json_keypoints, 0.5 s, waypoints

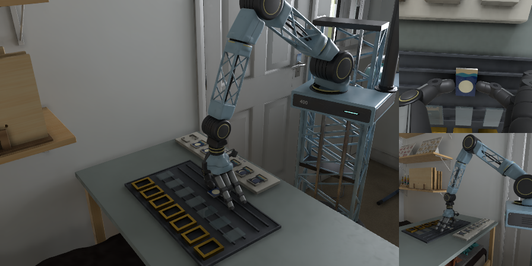R 643 -176 20, 0 0 -100, 27 96 0, 42, tips 0 -34 158, 30 123 159, 0 32 161, -30 124 157. Base. Camera 1634 594 882, -68 -59 -43, -64 77 -3
{"arm": {"points": [642.6, -175.6, 140.1, 634.5, -205.6, 20.1, 651.4, -145.6, 20.1], "thumb": [0.0, -34.0, 157.8], "index": [30.3, 122.8, 158.7], "middle": [0.0, 31.7, 160.6], "ring": [-30.3, 124.4, 157.0]}, "base": [0.0, 0.0, 0.000]}

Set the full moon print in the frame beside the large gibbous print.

{"arm": {"points": [642.3, -175.6, 140.3, 636.2, -199.4, 20.2, 649.7, -151.3, 20.3], "thumb": [0.0, -28.0, 157.8], "index": [30.3, 125.1, 156.6], "middle": [0.0, 25.7, 159.6], "ring": [-30.3, 123.9, 157.7]}, "base": [0.3, 0.0, 0.000]}
